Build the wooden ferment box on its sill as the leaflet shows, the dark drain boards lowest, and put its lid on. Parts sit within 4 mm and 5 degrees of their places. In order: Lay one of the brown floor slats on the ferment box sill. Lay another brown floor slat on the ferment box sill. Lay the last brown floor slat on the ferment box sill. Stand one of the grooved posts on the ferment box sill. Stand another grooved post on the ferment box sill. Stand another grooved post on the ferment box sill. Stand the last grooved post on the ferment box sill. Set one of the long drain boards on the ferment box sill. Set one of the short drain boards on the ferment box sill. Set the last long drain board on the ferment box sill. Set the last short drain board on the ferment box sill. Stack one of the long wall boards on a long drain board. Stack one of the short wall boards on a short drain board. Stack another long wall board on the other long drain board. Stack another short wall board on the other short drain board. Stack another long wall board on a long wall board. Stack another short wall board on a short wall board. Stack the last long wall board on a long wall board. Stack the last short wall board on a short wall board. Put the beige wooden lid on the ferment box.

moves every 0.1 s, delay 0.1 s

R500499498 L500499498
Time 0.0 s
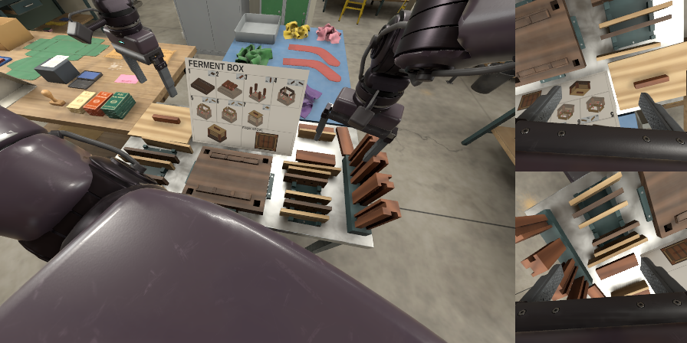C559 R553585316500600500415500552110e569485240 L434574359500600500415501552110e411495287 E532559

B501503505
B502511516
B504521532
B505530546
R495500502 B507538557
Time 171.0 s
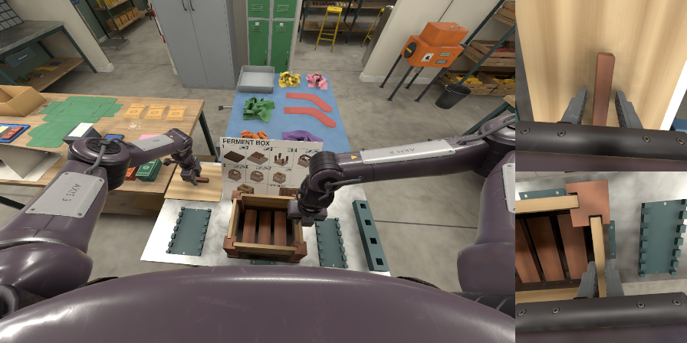C555 R540654300500600499600500493011e606552294 L427687363500600500507500600040e421573302 E500555

hold
hold
hold
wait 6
R501500499 L499499498
hold
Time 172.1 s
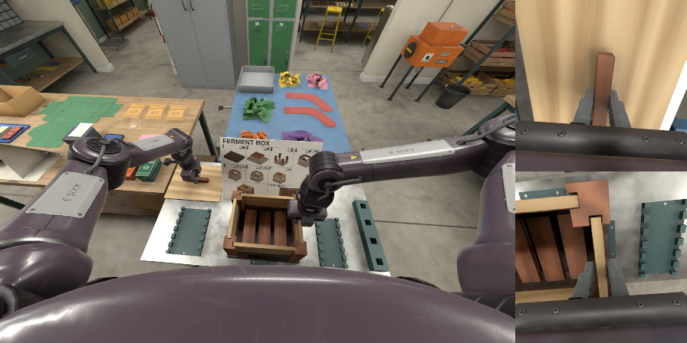C555 R540654300500600499600500493019e605552294 L427687363500600500507500600020e421573302 E500555

hold
hold
R500491499 L500491498
R502482499e503488496 L500480498
R510475498e511483490 L500463499
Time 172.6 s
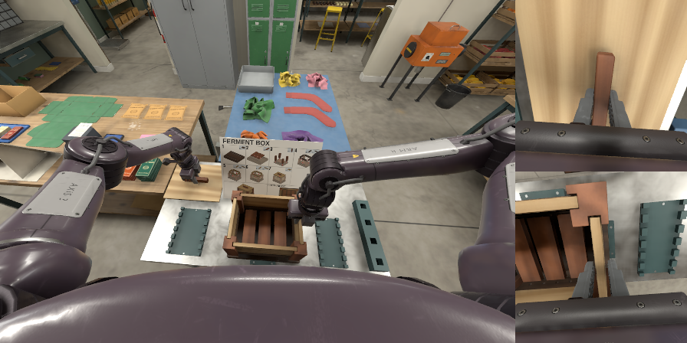C555 R540652300500600499600500493019e606551293 L426685363500600499507501600020e420572301 E500555

R523473496 L500448497
R540480495 L501439498
R555490494 L502437498
R563495494 L502435499
R564496494 L502435499e493467495
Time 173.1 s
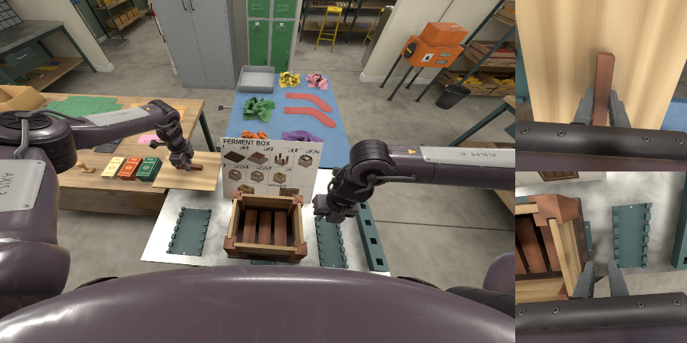C555 R561642298500600500600500493019e622545276 L426656363500600500507500600020e408555298 E500555

R561496495 L501436498e497469496
R554496495 L500438495e496469493
R539497496 L498444485e491469488
R524498497 L497453473e484472480
R510498498 L496469458e477476472
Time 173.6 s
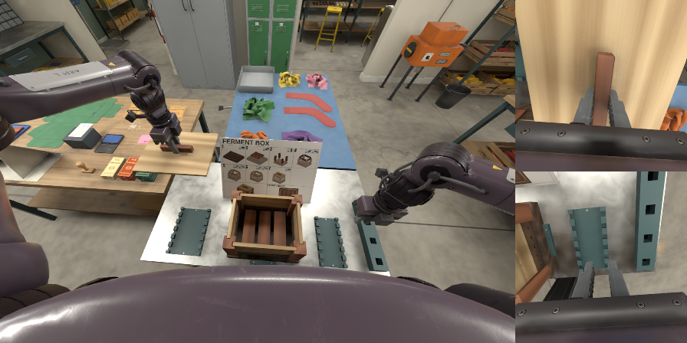C555 R588641296499600499600501493019e633552243 L426623359500600500507500600020e401537293 E500555

L497483445e471485465
R499499499 L505490440e472496466
L515493441e478502472
L528494448e490495483
L541494455e501489495
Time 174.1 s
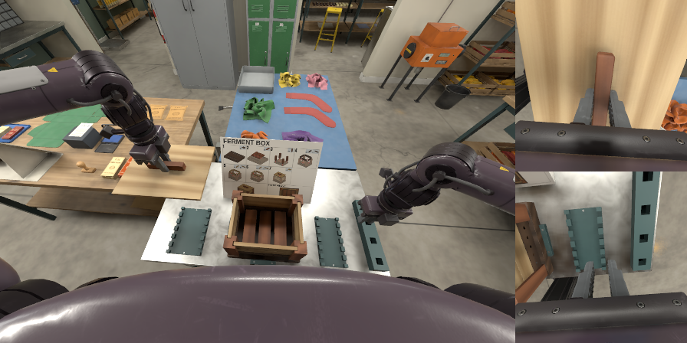C555 R590640297500600500600500493019e634552242 L430616330500600500507500600020e387531274 E500555

L551494464e512487510
L556495472e520488522
L560495479e530486530
L561495483500501499500e540478531
L562495484e545478530
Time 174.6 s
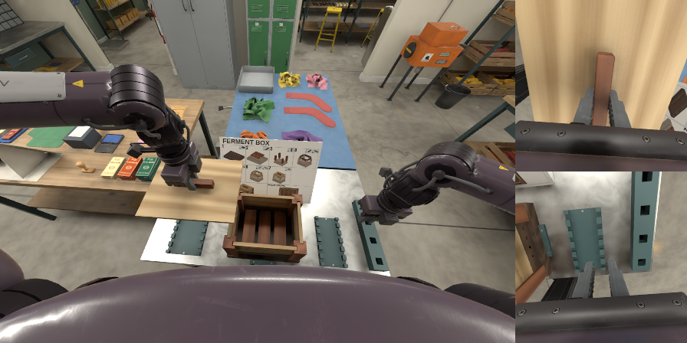C555 R590640297500600499600500493019e634552242 L459613313499600500507500600020e393523280 E500555

R500499498 L562495484e549485530
L562496484e552492529
L561496485e553495525
L555498485e550499520
L547502487e544502515
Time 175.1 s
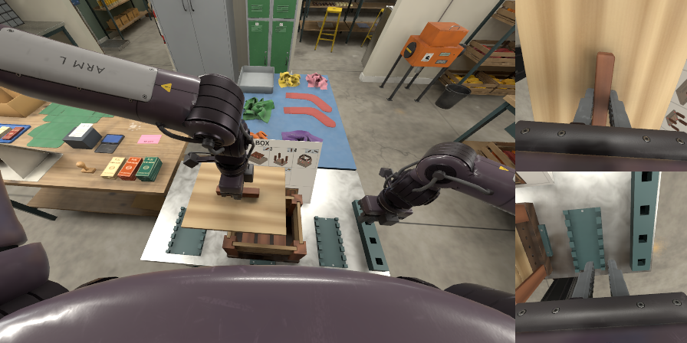C555 R590641297500600499600500493019e633552242 L492611305499600500507500600020e420515295 E500555

L536509490e536506512
L526515492e529509510
L517521495e524513510
L511526496e519516510
L506529497e514518509
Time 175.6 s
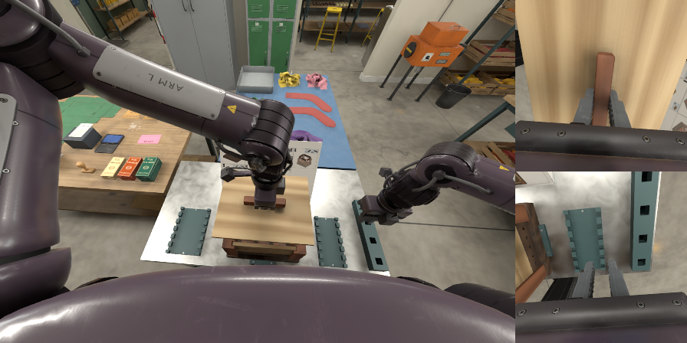C555 R589640297500600500600500493019e633552242 L508620302500600500508500600020e439519302 E500555

L502529498e512517507
L500530498e509518507
L499529498e506523508
L499523498
L498517499
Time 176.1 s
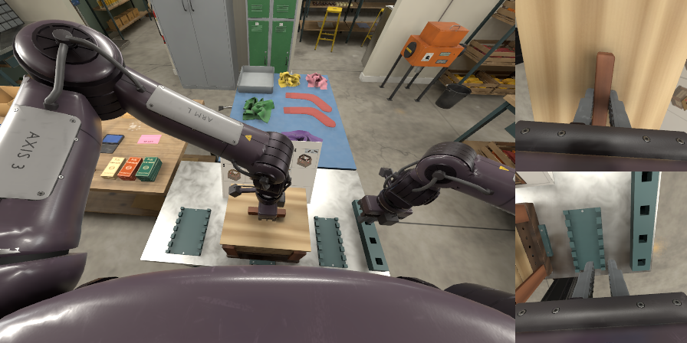C555 R589640297500600500600500493019e633552242 L509638301500600500508500600020e445530307 E500555

L499508499
hold
hold
hold
hold
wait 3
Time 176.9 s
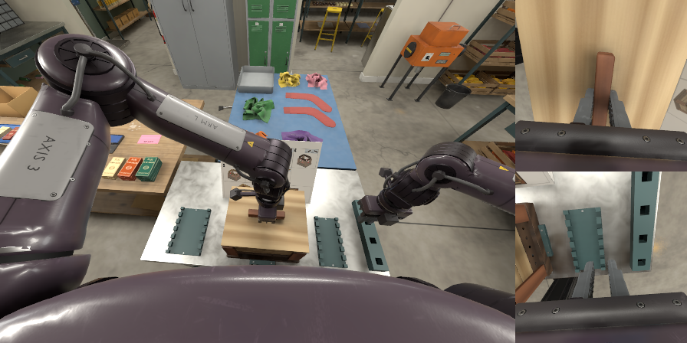C555 R589641297500600499600500493019e633552242 L510641301500600500508500600020e446534308 E500555

L498499499
R498499499
L498499499
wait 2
L499498499
L499499499
L499502499
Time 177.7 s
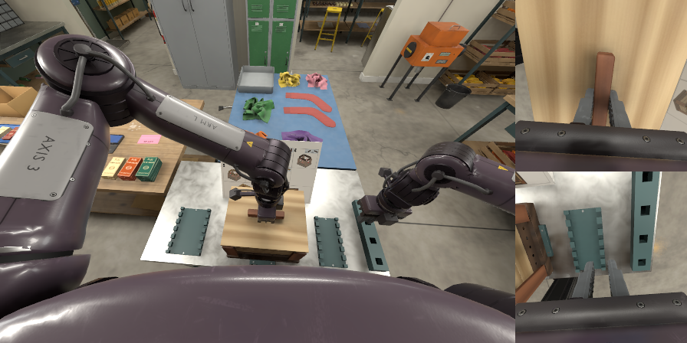C555 R589641297500600499600500493019e633552242 L509641301500600500508500600020e446534308 E500555

L498506498
L498509498
L499512499500500500512
L499508499
hold
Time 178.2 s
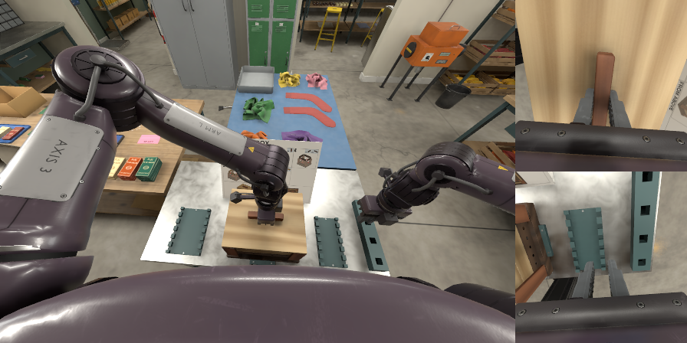C555 R589641297500600499600500493019e633552242 L509646301500600500508500600020e447537308 E500555

hold
hold
hold
hold
hold
L499492499
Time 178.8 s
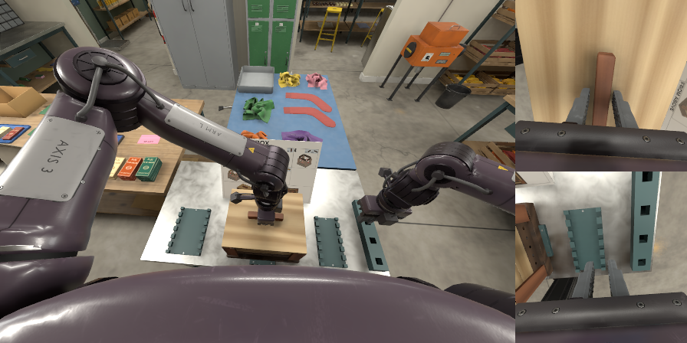C555 R589641297500600499600500493019e633552242 L509647301500600500508500600032e447537309 E500555

L497484499
L490479497
L481476494
L467475490e467481492
L455476486e457479487
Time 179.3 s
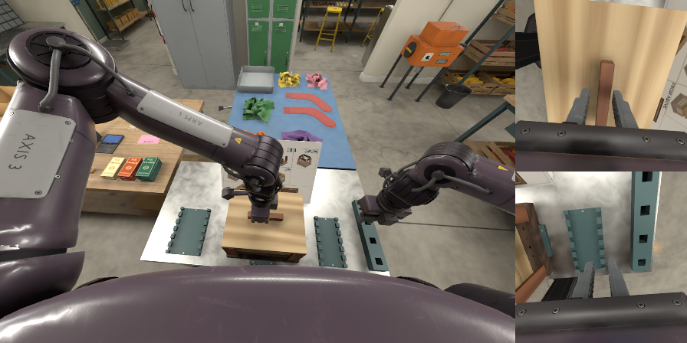C555 R589641297500600499600500493019e633552242 L503637300500600500508500600032e440532307 E500555

L453477485e453482483
L457479487e456487481
L469484491e468491484
R500499499 L482491494e482494490
L492496497e492498496
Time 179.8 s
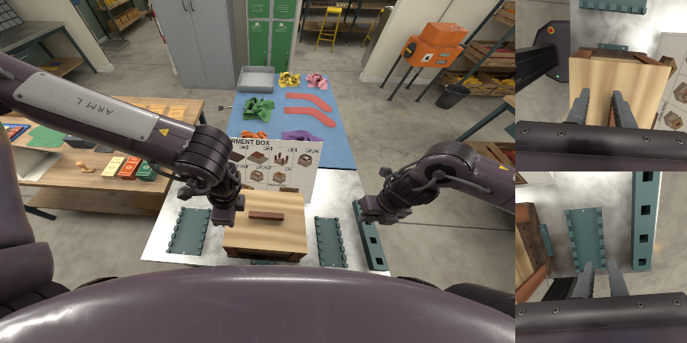C555 R590640297500600500600500493019e634552242 L483626294500600500508500600032e418523298 E500555

hold
hold
hold
hold
hold
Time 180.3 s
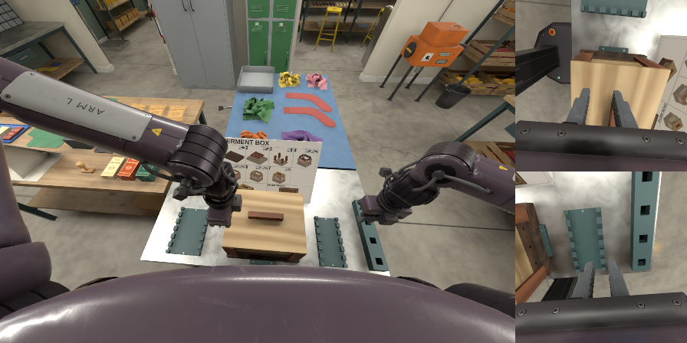C555 R589640297500600499600500493019e633552242 L481625293500600500508500600032e415522297 E500555

hold
hold
hold
hold
hold
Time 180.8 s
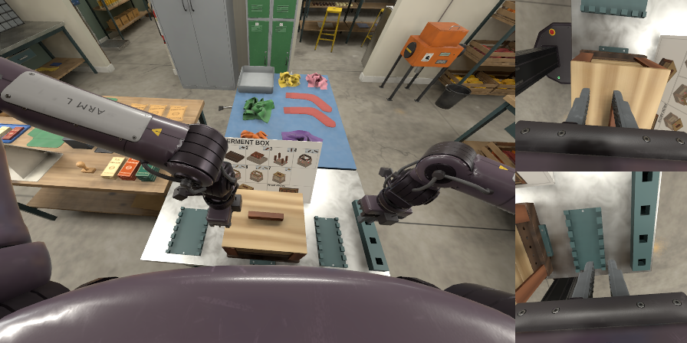C555 R589640297500600499600500493019e633552242 L481625294500600500508500600032e415522297 E500555

hold
hold
hold
hold
hold
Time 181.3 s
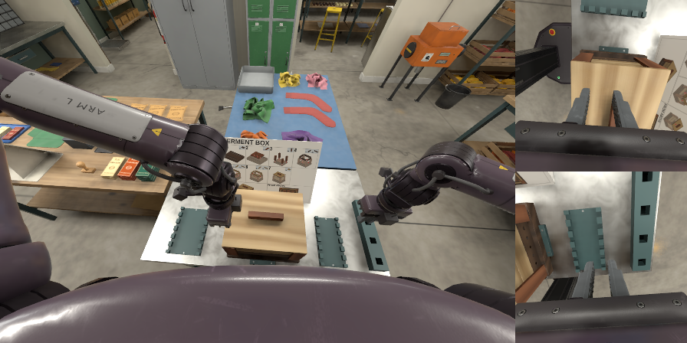C555 R589640297500600499600500493019e633552242 L481625293500600500508500600032e415522297 E500555

done
